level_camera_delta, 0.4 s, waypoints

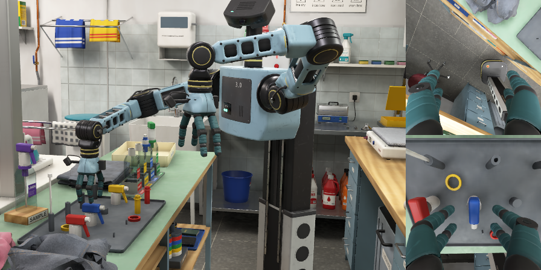R -366 492 1683, 0 100 0, 17 0 99, 64, tips 19 -40 131, 19 41 131, -19 40 131, -19 -40 131. L -5 237 1262, 0 100 0, -44 0 90, 112, tips 19 66 131, 19 -66 131, -19 -66 131, -19 66 131. Base. Camera 599, 0 16 99, 100 -2 0

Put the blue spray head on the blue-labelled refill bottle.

R500500502500500500501t500500500i500501500m500500500r500500500 L499500500
